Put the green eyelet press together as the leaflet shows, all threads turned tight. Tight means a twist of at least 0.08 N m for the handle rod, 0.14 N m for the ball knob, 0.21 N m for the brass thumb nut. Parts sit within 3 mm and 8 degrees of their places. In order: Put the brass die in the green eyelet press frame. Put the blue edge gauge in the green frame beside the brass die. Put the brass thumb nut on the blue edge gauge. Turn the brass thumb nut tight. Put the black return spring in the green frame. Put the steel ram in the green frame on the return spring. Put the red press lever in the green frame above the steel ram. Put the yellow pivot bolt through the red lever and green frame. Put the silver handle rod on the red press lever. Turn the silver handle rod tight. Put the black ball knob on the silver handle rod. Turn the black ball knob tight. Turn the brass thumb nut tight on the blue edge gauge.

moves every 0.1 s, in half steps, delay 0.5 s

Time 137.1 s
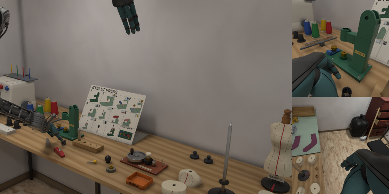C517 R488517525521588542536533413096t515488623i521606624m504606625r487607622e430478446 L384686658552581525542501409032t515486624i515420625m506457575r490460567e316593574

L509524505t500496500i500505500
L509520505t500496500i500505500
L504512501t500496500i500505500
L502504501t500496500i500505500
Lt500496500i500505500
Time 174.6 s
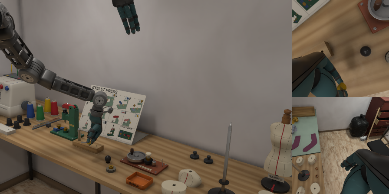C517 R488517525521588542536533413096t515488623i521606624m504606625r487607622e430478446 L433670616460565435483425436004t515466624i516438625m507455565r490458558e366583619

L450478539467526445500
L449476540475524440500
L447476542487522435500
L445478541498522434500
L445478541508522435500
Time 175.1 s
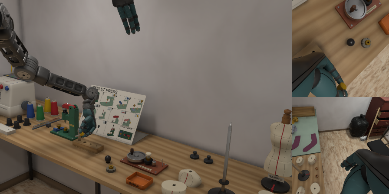C517 R488517525521588542536533413096t515488623i521606624m504606625r487607622e430478446 L422663624459542419447417484004t515466624i516438625m507455563r490457556e358581625

L447480542518520438500t501494499i500507498
L446480544529520442500t501497500i500504499m500500501
L447482542538520447500t501496499m500501502r500501501
L449482540548520454500m500501503r500501502
L452484537554520463500
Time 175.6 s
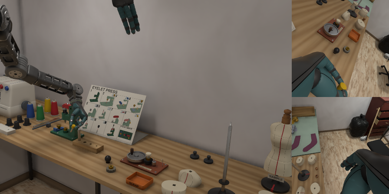C517 R488517525521588542536534413096t515488623i521606624m504606625r487607622e430478446 L409657635467552421410458509004t515466624i516438625m507455563r490457556e346580626

L457486537557522472500
L461490538559522479500
L467492538562524488500
L472494535564526497500e445466489
L480494536563526506500
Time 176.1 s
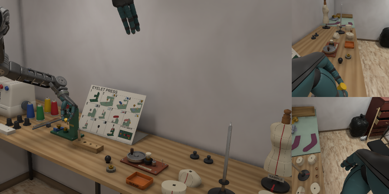C517 R488517525521588542536534413096t515488623i521606624m504606625r487607622e430478446 L396653647487585449402498522005t515467624i515438625m507456565r490458558e324577624

L484496537563526512500
L493500536561528519500
L501502536555528526500
L509502532544522527500t500495499m500500501r500501501
L510502526531516522500
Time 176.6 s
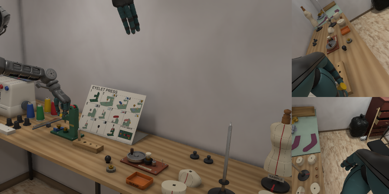C517 R488517525521588542536533413096t515488623i521606624m504606625r487607622e430478446 L387651659493600505410492542005t515467624i516438625m507456566r490458558e306571618

L508500513517508514500t500496499
hold
hold
hold
L503500503500502500500
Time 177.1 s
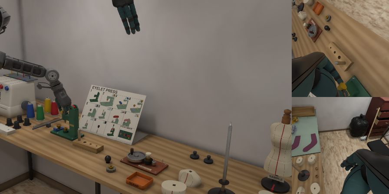C517 R488517525521588542536533413096t515488623i521606624m504606625r487607622e430478446 L386651670482583552426454549005t515467624i516438625m507456566r490458559e304564623

L504502506502504501500
L506500508
L504500508
L504500508
L506500508
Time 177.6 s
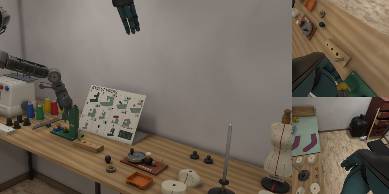C517 R488517525521588542536533413096t515488623i521606624m504606625r487607622e430478446 L387651672480580556429449548005t515467624i516438625m507456566r490459559e307563625

L505500510
L505500510
hold
hold
hold
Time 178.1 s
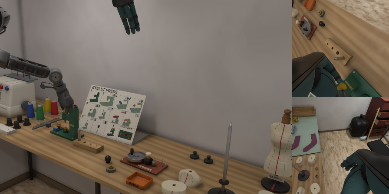C517 R488517525521588542536533413096t515488623i521606624m504606625r487607622e430478446 L388651673481580557430448549005t515467624i516438625m507456566r490459559e308563626

L504500506
L510500514
L515498519
L515498519
L513500519
L510500516
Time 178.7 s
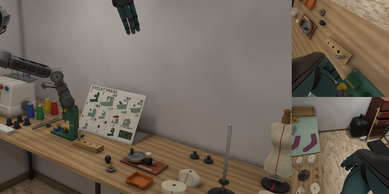C517 R488517525521588542536533413096t515488623i521606624m504606625r487607622e430478446 L389651675481580557430448549005t515467624i516438625m507456566r490459559e310563628

L508500513
L507500511
hold
hold
L501500503t500496499i500504499
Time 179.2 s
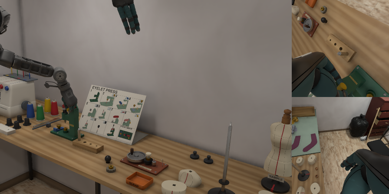C517 R488517525521588542536533413096t515488623i521606624m504606625r487607622e430478446 L392651680481580557430448549005t515467624i516438625m507456566r490459559e314564630

Lt500499500i500501500
Lt500501500i500499500
L502498501t500503500i500496500
L501486492t500505500i500494500
L500472479500498500500t499516500i499484500m500500502r500501503
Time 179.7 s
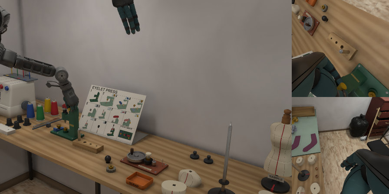C517 R488517525521588542536533413096t515488623i521606624m504606625r487607622e430478446 L394651681481580557430448549005t516467624i516438625m507456566r490459559e315564631

L491466455500492500500i499488500m500499504r500501505
L486466439500486500500t500510500m499500506r500501505
L497478463498482499500t500503500i500499500m499500505r500500504
L518492502498482499500
L528502526498488499500m500500502
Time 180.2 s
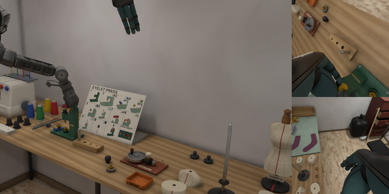C517 R488517525521588542536533413096t515488623i521606624m504606625r487607622e430478446 L394649680481580557430448549011t516471624i516434625m507456567r490459559e314563631

L521508528500492500500t500499500
L511506518
hold
hold
hold
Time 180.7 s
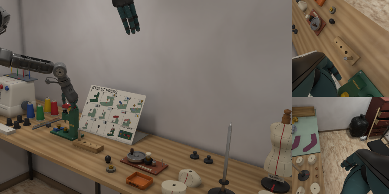C517 R488517525521588542536533413096t515488623i521606624m504606625r487607622e430478446 L394643673474580554424449540028t515483625i515424625m506456573r490460565e310564628

L499500502t500501500i500498500m500500501
Lt500507501i501492501m500500511
L500500500t500517501i502482501m499486535
Lt500523500i507476500m499463547
Lt500523498i506479498m500442539
Li506488498m501449518
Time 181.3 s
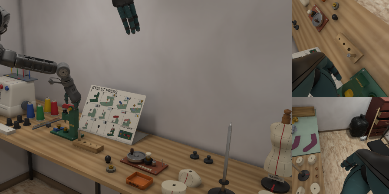C517 R488517525521588542536533413096t515488623i521606624m504606625r487607622e430478446 L396644676473580553423449538027t515483625i515424625m506456574r490460566e314565630

Lt500507498m501473502
Lm501489499
hold
L506500496498490499500t500489501i500512500m500512500
L517500487498474499500m500512500
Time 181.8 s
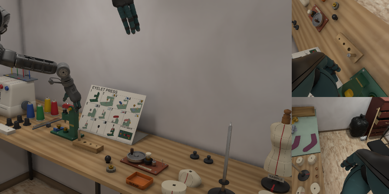C517 R488517525521588542536533413096t515488623i521606624m504606625r487607622e430478446 L396644676473580553423449538094t515510624i522396625m505405626r490460566e314565630

L528500478499456497500t500486501i500511500m500511500
L534500471497438495500t500488500i501511500m500512500
L535500469499426491500t500488500i501513500m500512500
L534500471501424490500t500488500i500512500m500512500
L532502472502424486500t500489500i500506500m500510500
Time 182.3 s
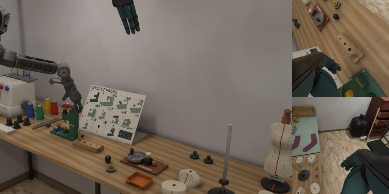C517 R488517525521588542536533413096t515488623i521606624m504606625r487607622e430478446 L397644676470581551421449534089t515507624i523402626m506401626r490460566e315565630

L529506476503424484500t500496500i500501500m500502500
L524514478504426480500t500499500i500504500m500504500
L518522483507426477500t500497500
L512530487510428474500t500497500i500502500
L507536492511428472500i500501500
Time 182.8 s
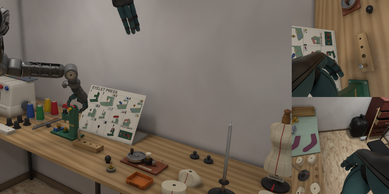C517 R488517525521588542536533413096t515488623i521606624m504606625r487607622e430478446 L405644667452583527412455483053t515488625i524420625m506419625r490460566e323577623

L501540496510430470500t500497500i500502500m500503500
L496542499511432466500t500499500i500501500m500501500
L494546500514436463500
L492552498515438461500m500499500e497514444
L495554496510450468500e489502482
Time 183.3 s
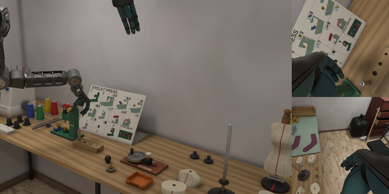C517 R488517525521588542536533413096t515488623i521606624m504606625r487607622e430478446 L410651661463593500440476424043t515482625i524424625m506424625r490460566e331591605

L496550501506472481500e494498504
L499538502502490492500e501500503
L500518500e504500501
L501504498e502500501
hold
